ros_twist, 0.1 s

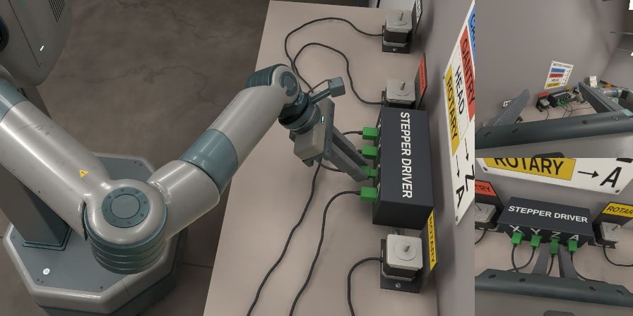R 763 -185 53, 66 -2 -75, -4 -100 0, 21. L 635 301 332, 63 -77 -7, -68 -59 44, 128. Camera 637 -783 870, -11 59 -80, 99 13 -3

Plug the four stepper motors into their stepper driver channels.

right_twist: {linear: {x: 0.037, y: -0.007, z: 0.001}, angular: {x: 0.00, y: 0.00, z: 0.00}}
right_gripper: {position: 0.000}
left_twist: {linear: {x: 0.000, y: 0.000, z: 0.000}, angular: {x: 0.00, y: 0.00, z: 0.00}}
left_gripper: {position: 0.128}
